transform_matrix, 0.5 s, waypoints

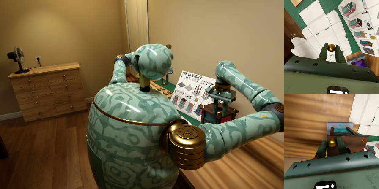R 474 -66 223, -1 0 -100, -15 99 0, 34. L 501 406 244, -1 0 -100, 66 -75 0, 24. Base. Camera -220 -542 660, 45 80 -39, 86 -51 -6
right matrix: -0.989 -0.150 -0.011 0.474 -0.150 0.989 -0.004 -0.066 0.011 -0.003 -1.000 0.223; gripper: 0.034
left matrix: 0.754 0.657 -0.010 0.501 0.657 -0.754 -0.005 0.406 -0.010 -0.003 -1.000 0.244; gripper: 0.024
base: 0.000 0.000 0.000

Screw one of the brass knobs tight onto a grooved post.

right matrix: -0.229 -0.973 -0.004 0.475 -0.973 0.229 -0.001 -0.067 0.002 0.004 -1.000 0.224; gripper: 0.016
left matrix: 0.754 0.657 -0.010 0.501 0.657 -0.754 -0.005 0.406 -0.011 -0.002 -1.000 0.244; gripper: 0.000
